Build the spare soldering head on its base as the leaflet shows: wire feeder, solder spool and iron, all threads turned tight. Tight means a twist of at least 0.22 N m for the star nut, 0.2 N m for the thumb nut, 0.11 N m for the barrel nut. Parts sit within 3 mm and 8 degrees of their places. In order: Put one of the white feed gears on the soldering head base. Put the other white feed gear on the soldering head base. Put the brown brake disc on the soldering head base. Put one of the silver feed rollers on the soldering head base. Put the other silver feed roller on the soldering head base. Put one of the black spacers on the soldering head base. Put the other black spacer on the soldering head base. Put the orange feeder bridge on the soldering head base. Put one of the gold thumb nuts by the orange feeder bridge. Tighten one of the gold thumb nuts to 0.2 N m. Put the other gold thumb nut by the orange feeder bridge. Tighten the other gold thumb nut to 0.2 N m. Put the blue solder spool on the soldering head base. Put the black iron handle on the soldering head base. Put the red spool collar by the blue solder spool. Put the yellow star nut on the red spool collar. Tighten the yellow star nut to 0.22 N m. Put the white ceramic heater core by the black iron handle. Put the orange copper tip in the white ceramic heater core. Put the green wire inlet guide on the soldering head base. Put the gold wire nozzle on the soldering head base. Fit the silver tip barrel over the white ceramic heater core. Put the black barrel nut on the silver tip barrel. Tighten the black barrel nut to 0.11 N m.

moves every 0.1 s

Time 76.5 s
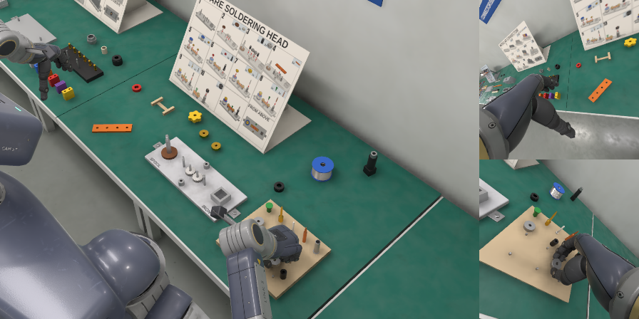C548 R520766414500600500573500569019t516529624i524563626m507564625r490540564l479539557e515725319 L382726519500600500470500405096t515512623i521394624m504394625r487393622l472396602e315714459

R497487503i499495498r500500497l501500497
R491485510500498500500m499494498e513493516
R485485519500496500500r500500497e517494526
R479487528500495500500r500500497l500500498e519497538
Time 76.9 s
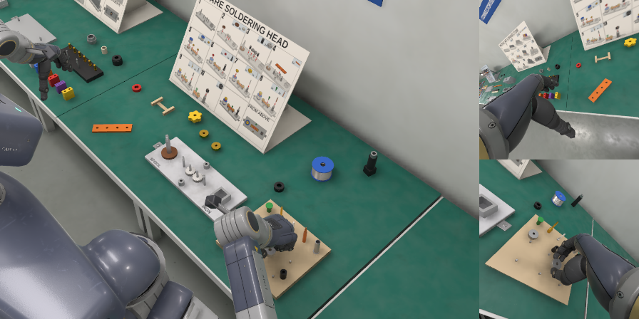C548 R516760419500600500571500571019t516529624i524563625m506564625r490540561l479539555e520723326 L382726519500600500470500405096t515512623i521394624m504394625r487393622l472396602e315714459

R473489535500494500500e519498549
R468491541500492500500e516498557
R465492545501492500500t500510498m500495498r500501498l500501498e511497563
R464492547501491500500e505496565
